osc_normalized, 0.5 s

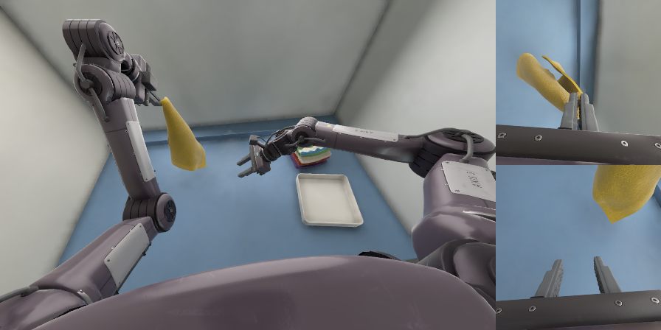R 501 -44 157, 9 72 -69, 99 -4 9, 43. L 633 197 394, 48 -5 -87, 87 -11 48, 3. Base. Camera 130 -13 689, 59 -9 -81, -16 -99 0

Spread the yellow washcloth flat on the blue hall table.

[0.000, 0.000, 0.000, 0.000, 0.000, 0.000, 0.21, 0.000, 0.000, 0.000, 0.000, 0.000, 0.000, 0.93, 0.000, 0.000, 0.000]
